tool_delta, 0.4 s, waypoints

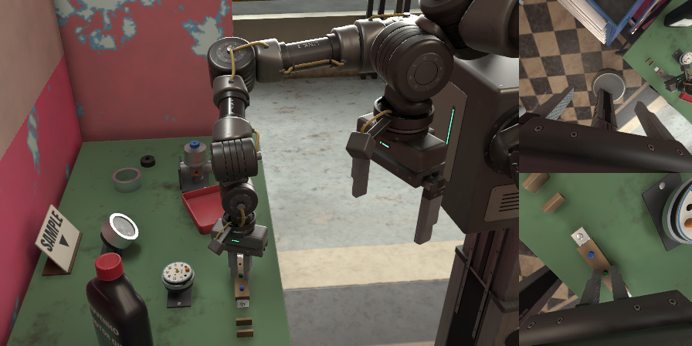R -51 837 907, -1 100 0, -96 0 28, 19. L 167 444 600, 0 100 0, -53 0 85, 110. Base. Camera 862, -1 54 84, 100 1 0

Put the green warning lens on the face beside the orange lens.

R500501499500500500489 L500500500501501501500 B500500500
